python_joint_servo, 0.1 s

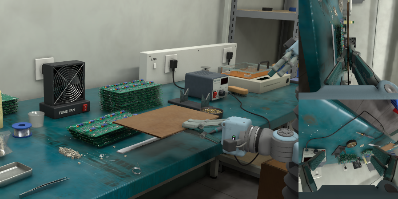R joints 22 42 115 73 -90 0, 436 -234 153, 43 53 -73, -55 79 26, 120. L joints -28 10 121 -71 -18 -11, 394 296 85, 97 22 -1, 1 0 100, 3. Torso joints 253. Camera -162 1078 401, 65 -72 -25, -74 -68 4
right.servo_j([0.392, 0.735, 2.012, 1.279, -1.574, 0.002])
right.gripper.move(0.120)
left.servo_j([-0.483, 0.169, 2.110, -1.238, -0.318, -0.191])
left.gripper.move(0.003)
torso.move(0.253)

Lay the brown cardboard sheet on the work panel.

left.servo_j([-0.332, 0.181, 2.090, -0.852, -0.394, -0.583])
left.gripper.move(0.000)
